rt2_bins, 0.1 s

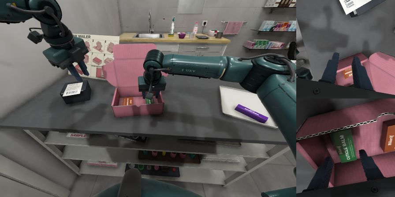R 533 -74 68, 35 0 -94, 3 100 1, 52. L 526 197 200, 25 0 -97, 84 -50 22, 26. Camera 114 -11 393, 77 -10 -63, -12 -99 0

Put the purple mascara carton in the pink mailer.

0 128 120 142 128 128 117 144 128 128 128 128 128 128 194
